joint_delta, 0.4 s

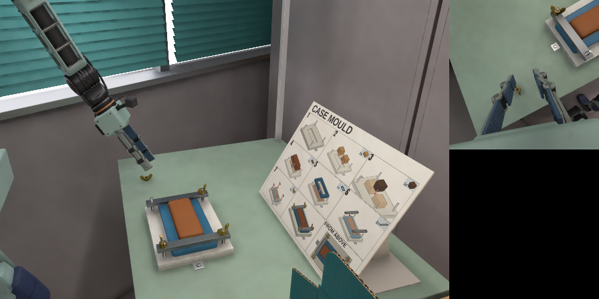R joints -68 37 -19 123 -60 20 -54, 416 276 90, 49 -13 -86, -26 -96 0, 44. Torso joints 394. Base. Camera 341 -709 568, 28 86 -42, 95 -31 -1

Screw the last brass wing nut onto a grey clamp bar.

R395587492440503575638500 B500500500
